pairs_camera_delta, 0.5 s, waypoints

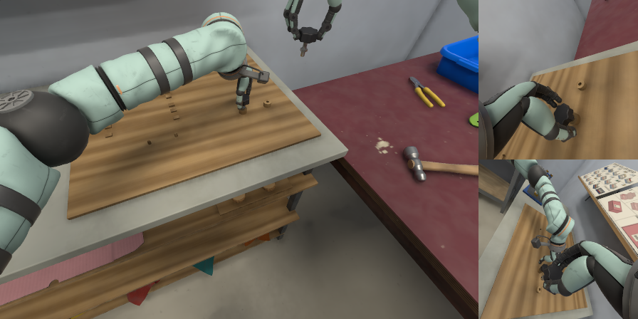R 122 -226 390, 0 62 78, -99 -12 9, 27, tips 13 18 104, 18 58 106, 4 58 105. L 10 -160 570, 0 62 78, -27 75 -60, 50, tips 13 -8 104, 18 -71 105, 3 -70 105. Base. Head 0 34. Camera 402, 0 -62 -78

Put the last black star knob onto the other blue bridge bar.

R: position x=+0 y=+0 z=+0 grip=-15 thumb thumb_x=+1 thumb_y=+14 thumb_z=-3 index index_x=-1 index_y=-9 index_z=-2 middle middle_x=+0 middle_y=-5 middle_z=-2 | L: position x=+0 y=+0 z=+0 grip=-16 thumb thumb_x=+0 thumb_y=-8 thumb_z=+0 index index_x=+0 index_y=+9 index_z=+0 middle middle_x=+0 middle_y=+8 middle_z=+0 | base forward=+0 left=+0 turn_left=+0.0
